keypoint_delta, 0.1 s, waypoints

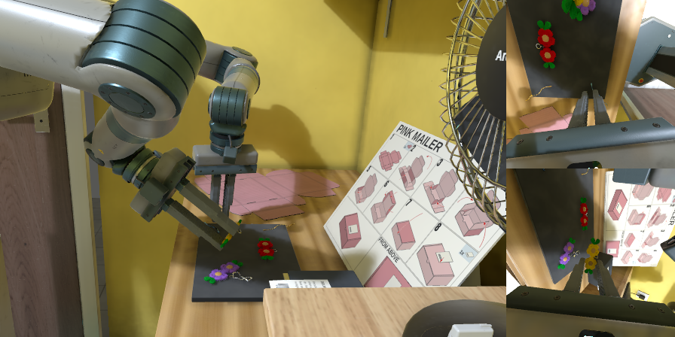R -34 324 645, 81 56 -20, 54 -83 -14, 28. L -57 371 837, -7 98 20, -96 -1 -28, 13. Base. Camera 416, 1 30 96, 100 -5 0

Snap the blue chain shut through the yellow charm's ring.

R497507500511487496502493498 L497503495503500501503499502 B500500500
